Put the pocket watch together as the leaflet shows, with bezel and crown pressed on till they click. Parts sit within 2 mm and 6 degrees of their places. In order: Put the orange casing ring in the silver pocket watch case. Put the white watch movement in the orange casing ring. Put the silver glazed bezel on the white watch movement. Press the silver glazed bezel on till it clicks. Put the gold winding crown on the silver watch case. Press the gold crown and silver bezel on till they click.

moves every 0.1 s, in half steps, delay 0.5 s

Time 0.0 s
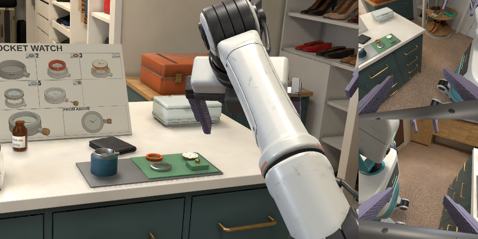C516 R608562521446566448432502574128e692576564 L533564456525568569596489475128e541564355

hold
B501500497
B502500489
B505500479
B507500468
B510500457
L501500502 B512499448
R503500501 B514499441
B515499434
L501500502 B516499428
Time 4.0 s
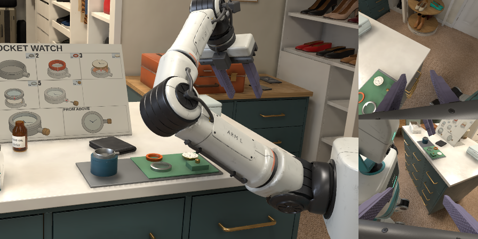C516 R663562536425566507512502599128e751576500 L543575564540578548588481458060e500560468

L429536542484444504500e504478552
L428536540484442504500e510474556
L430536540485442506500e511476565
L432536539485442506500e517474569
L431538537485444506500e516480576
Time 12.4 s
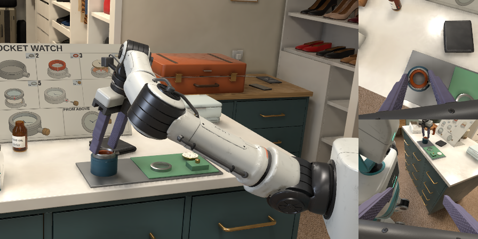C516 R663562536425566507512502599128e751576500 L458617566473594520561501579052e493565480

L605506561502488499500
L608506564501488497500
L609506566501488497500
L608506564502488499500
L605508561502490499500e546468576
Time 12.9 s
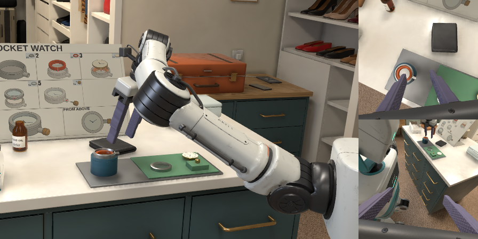C516 R663562536425566507512502599128e751576500 L471611573472594519557501582059e495561485

L590522552501492497500e531490570
L569534541501494497500e513508557
L538538525e495520536
L515534511e489520515
L503522501
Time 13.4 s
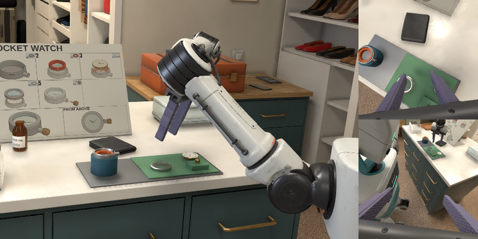C516 R663562536425566507512502599128e751576500 L500613590469594516547501588059e505549504

L500506500
hold
hold
L500512500
L502524499
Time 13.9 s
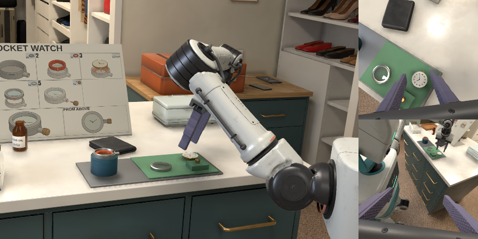C516 R663562536425566507512502599128e751576500 L513621597469594515544501590059e509550517

L504528498
L502524499
L500518500
L500512500
hold
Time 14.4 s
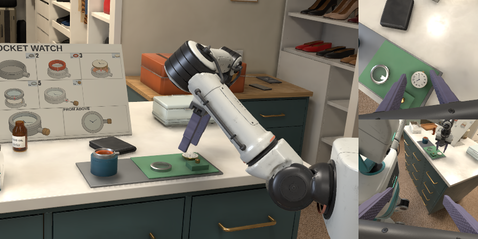C516 R663562536425566507512502599128e751576500 L513623597470594515544500590059e508551517

hold
L500500500500500500481
hold
hold
hold
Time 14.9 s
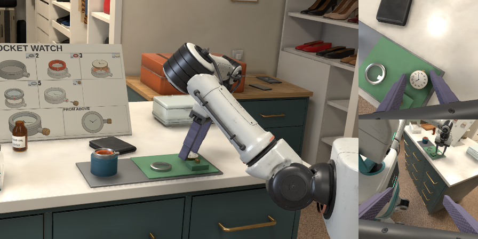C516 R663562536425566507512502599128e751576500 L513628597470594515544500590059e507552518

hold
hold
L500500500500500500494
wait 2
L500480500
L500456500500502500500
L497438499500516500500
L490432496500532500500
L470438484500546500500
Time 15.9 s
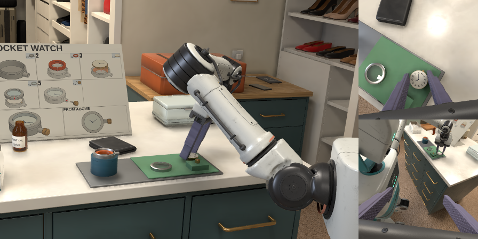C516 R663562536425566507512502599128e751576500 L513628597469594515544500590044e507552518

L450452473500556500500
L435476464500562500500
L428492462498564501500e432594444
L428500460498562501500
L427502459498562501500
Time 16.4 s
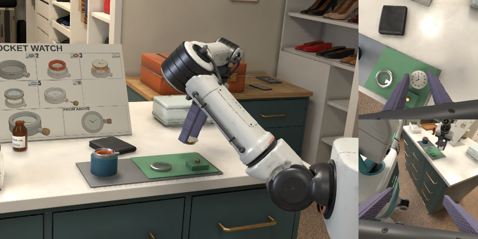C516 R663562536425566507512502599128e751576500 L512614597473594520559500581044e506551514

L431502459499562503500e470584475
L434504460499560503500e487538469
L431502457499560503500e497504462
L426500452499562503500e500498474
L429502453498562501500e503490486
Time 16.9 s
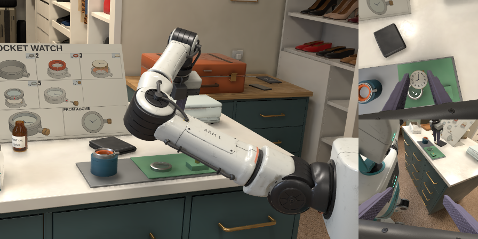C516 R663562536425566507512502599128e751576500 L494610587489594532594499535044e489572498

L431502457498560501500e507472497
L434504460499544503500e507476501
L438510465500524504500e506484498
L460518477499512503500e504488494
L483524490e501500491
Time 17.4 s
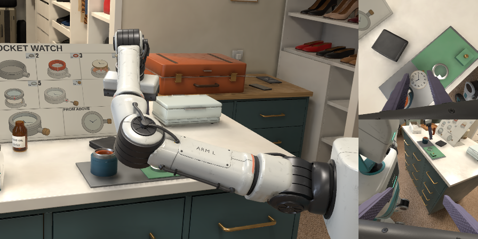C516 R663562536425566507512502599128e751576500 L475610575509594533597499478044e485583490

L495518498501500502500e498504490
L500508500e500500494
hold
hold
L498502501502500499500
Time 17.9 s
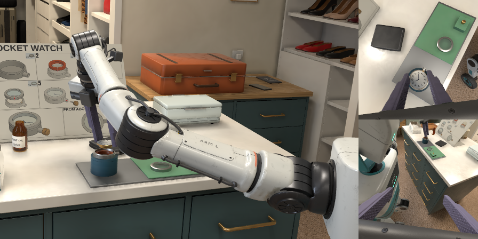C516 R663562536425566507512502599128e751576500 L461613567517594529587499451044e487579489

L498504501
L500506500501498497500
L500506500
L500506500500500500500
L500504500
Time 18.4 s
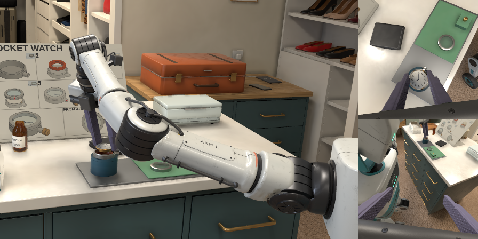C516 R663562536425566507512502599128e751576500 L461615567516594529587500451044e487579488

L500502500
hold
hold
L500500500500500500510
L500500500500500500507
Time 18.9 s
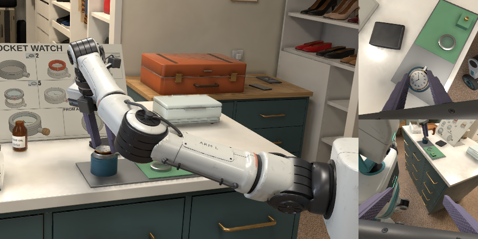C516 R663562536425566507512502599128e751576500 L461616567517594530588500452044e487580487

hold
hold
hold
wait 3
L504484500500496500519
L512472504500488500500
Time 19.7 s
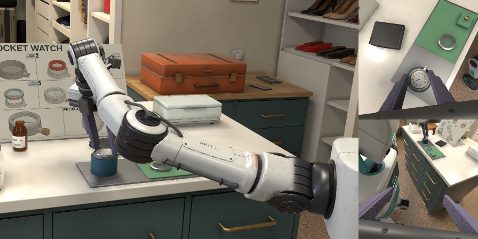C516 R663562536425566507512502599128e751576500 L461617567517594530588500452051e487580487

L525472507500474500500
L537482511500462500500
L547494515500452500500
L555502519500446500500
L559504517500444500500
L559504517499444498500
L557506518499444498500
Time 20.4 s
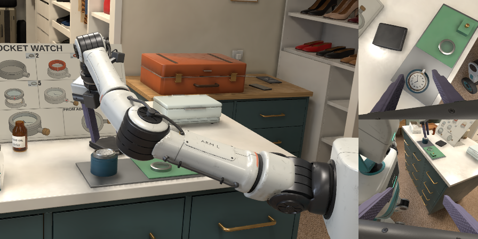C516 R663562536425566507512502599128e751576500 L463612567514594532592500461070e487578485

L557506518499444498500
L556510516502446499500
L553516513502448499500
L541526509501456497500
L529532508499466498500e507482523
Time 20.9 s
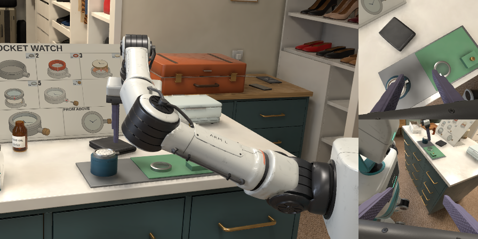C516 R663562536425566507512502599128e751576500 L478612572496594534600500509070e491569478

L515532505499480498500
L508530503
L503520501
hold
hold
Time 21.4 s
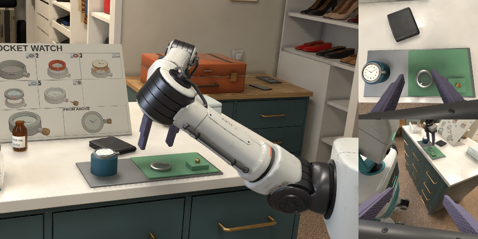C516 R664562536425566507512502599128e751576500 L492616576481594528584501554070e497558482

hold
L502512499
L504524498
L502526499
L502524499
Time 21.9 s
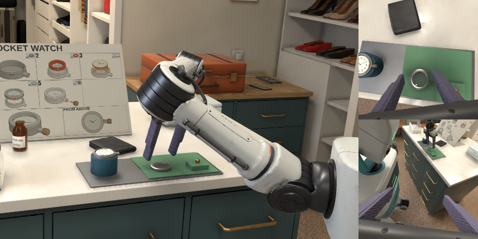C516 R663562536425566507512502599128e751576500 L494622576479594526579500562070e497558485

L502518499
L500512500
hold
L500502500
L500500500500500500474
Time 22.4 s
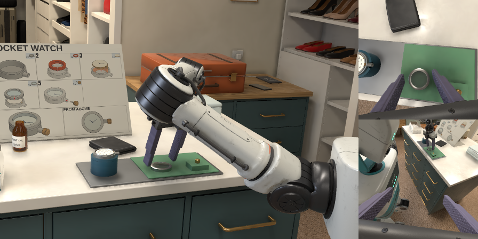C516 R663562536425566507512502599128e751576500 L495627576480594526579500562070e496559485

hold
hold
hold
hold
hold
hold
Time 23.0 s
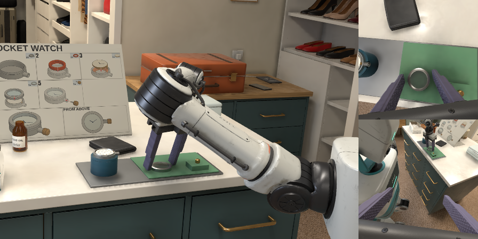C516 R663562536425566507512502599128e751576500 L495629576480594526579500561070e496559485

hold
L500480500
L500456500
L492430497
L478420494
L441432483
L403458475
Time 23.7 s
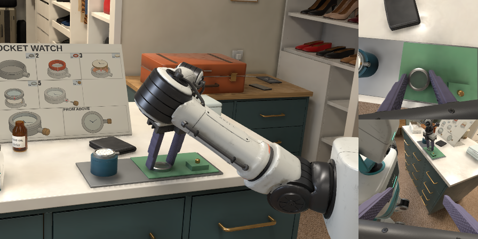C516 R663562536425566507512502599128e751576500 L495629576480594526579500561055e496559485

L384482470
L384496470
L398506473
L420514479
L452522487
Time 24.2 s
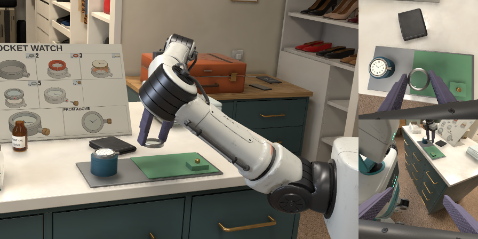C516 R664562536425566507512502599128e751576500 L486611574480594526579500561055e498557482

L481526495
L497518499501500502500
hold
hold
hold
